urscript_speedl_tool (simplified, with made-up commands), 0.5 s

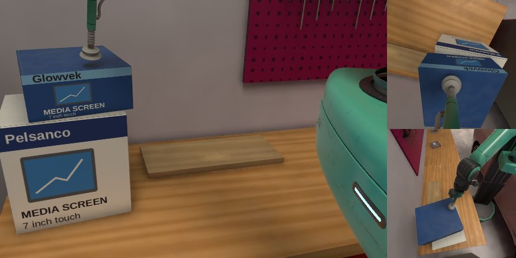R -213 158 742, -17 96 24, -80 1 -60, 40. Camera 541, 1 40 92, 100 -3 0

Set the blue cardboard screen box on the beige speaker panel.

speedl(in_tool([-0.027, 0.022, 0.012, -0.02, 0.01, -0.03]), a=5)
rq_move(0)
